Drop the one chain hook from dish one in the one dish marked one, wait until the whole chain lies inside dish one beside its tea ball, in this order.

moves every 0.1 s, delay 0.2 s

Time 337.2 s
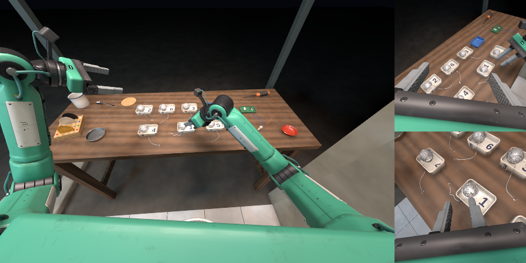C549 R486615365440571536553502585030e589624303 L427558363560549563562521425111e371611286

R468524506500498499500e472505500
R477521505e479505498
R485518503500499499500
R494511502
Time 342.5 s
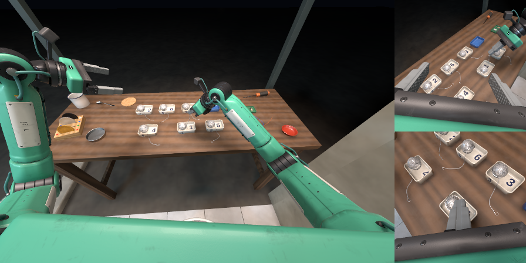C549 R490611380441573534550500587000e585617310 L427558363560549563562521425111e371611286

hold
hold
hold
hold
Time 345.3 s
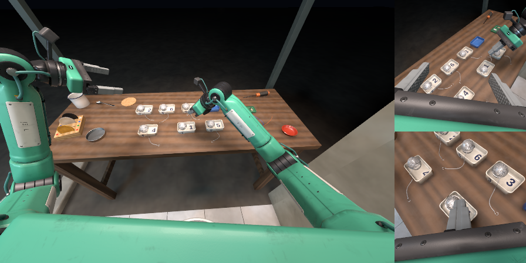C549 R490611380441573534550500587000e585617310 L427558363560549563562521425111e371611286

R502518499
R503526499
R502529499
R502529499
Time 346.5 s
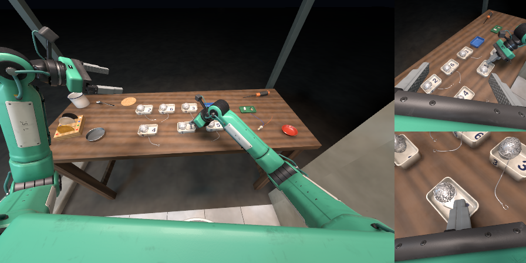C549 R491631380441573534550500587000e587625302 L427558363560549563562521425111e371611286

hold
hold
R501499499500500500534
hold
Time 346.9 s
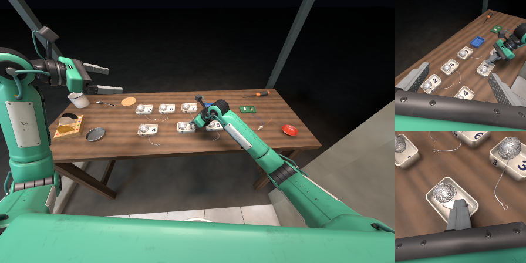C549 R491631380441573534550500587000e587625302 L427558363560549563562521425111e371611286

hold
hold
hold
hold
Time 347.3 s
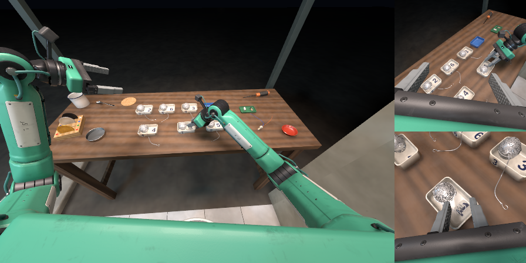C549 R491631380441573534550500587034e587625302 L427558363560549563562521425111e371611286

hold
hold
hold
hold
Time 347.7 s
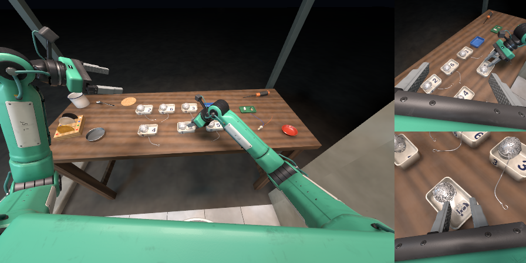C549 R491631380441573534550500587034e587625302 L427558363560549563562521425111e371611286

hold
hold
hold
hold
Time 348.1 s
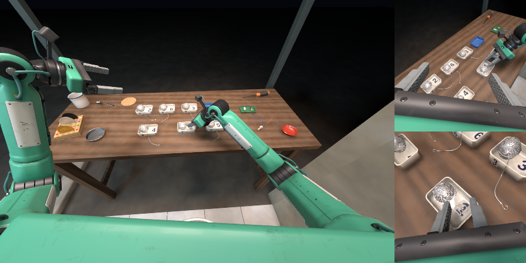C549 R491631380441573534550500587034e587625302 L427558363560549563562521425111e371611286

hold
hold
hold
hold
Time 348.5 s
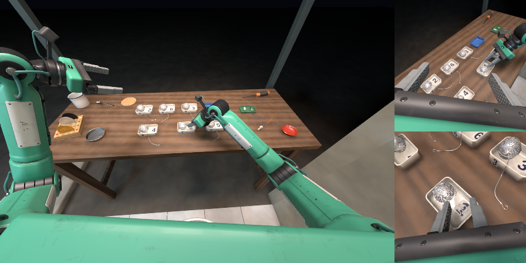C549 R491631380441573534550500587034e587625302 L427558363560549563562521425111e371611286

hold
hold
R504489497
R508477494
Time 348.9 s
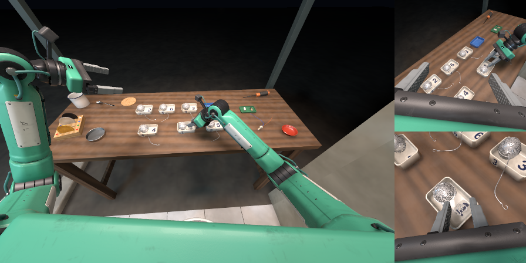C549 R491631380441573534550500587034e587625302 L427558363560549563562521425111e371611286

R514466491
R520460487
R525459484
R527463483
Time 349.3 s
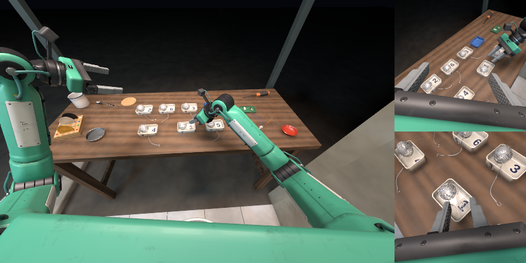C549 R497618377441573534550500586034e592621304 L427558363560549563562521425111e371611286

R524471485e515493499
R518480488
R510490493
R504496498
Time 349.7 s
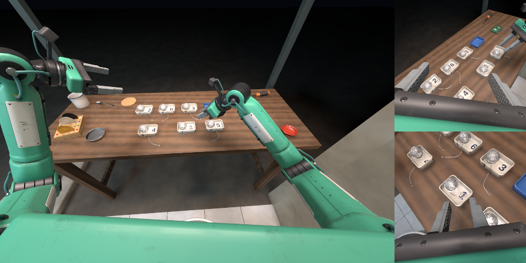C549 R506606371441573534550500586034e598618304 L427558363560549563562521425111e371611286

hold
hold
hold
hold
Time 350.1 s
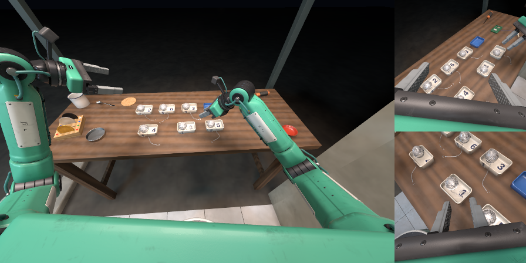C549 R507605371441573534550500587034e600617304 L427558363560549563562521425111e371611286

hold
hold
hold
hold
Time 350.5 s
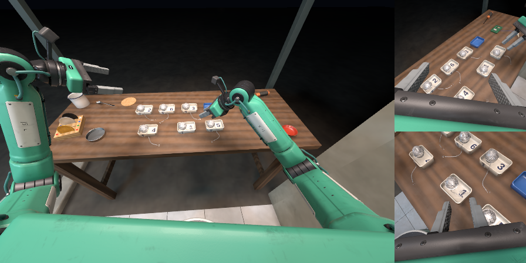C549 R507605371441573534550500587034e600617304 L427558363560549563562521425111e371611286

hold
hold
hold
hold
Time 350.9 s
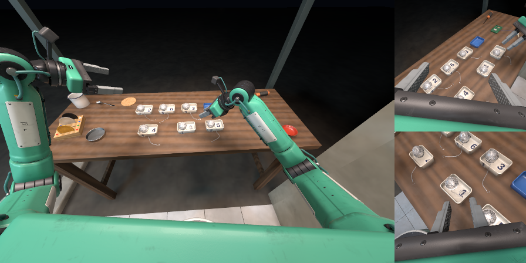C549 R507605371441573534550500587034e600617304 L427558363560549563562521425111e371611286

hold
hold
hold
hold
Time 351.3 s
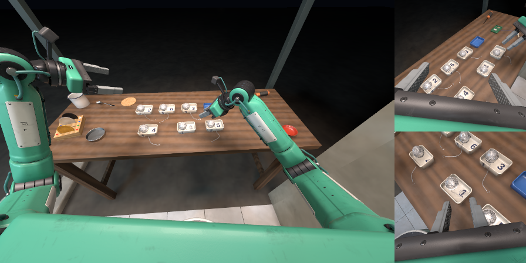C549 R507605371441573534550500587034e600617304 L427558363560549563562521425111e371611286

done
